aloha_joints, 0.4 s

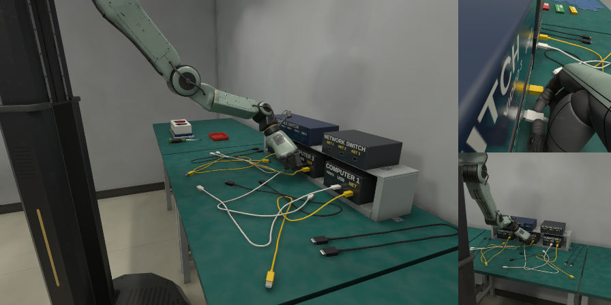R joints -21 31 42 -42 -66 132, 724 104 840, 44 12 -89, 7 -99 -10, 0, tips 17 44 126, 24 71 131, 8 54 76, -14 52 67. Torso joints 794. Base. Camera 392 -838 1211, 6 95 -30, 100 -7 -2
[-0.365, 0.540, 0.737, -0.725, -1.156, 2.303, 0.00, 0.017, 0.044, 0.126, 0.024, 0.071, 0.131, 0.008, 0.054, 0.076, -0.014, 0.052, 0.067, 0.794, 0.000, 0.000, 0.000]

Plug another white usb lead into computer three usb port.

[-0.366, 0.585, 0.672, -0.735, -1.120, 2.309, 0.00, 0.026, 0.066, 0.114, 0.029, 0.045, 0.114, 0.008, 0.054, 0.075, -0.014, 0.052, 0.068, 0.794, 0.000, 0.000, 0.000]
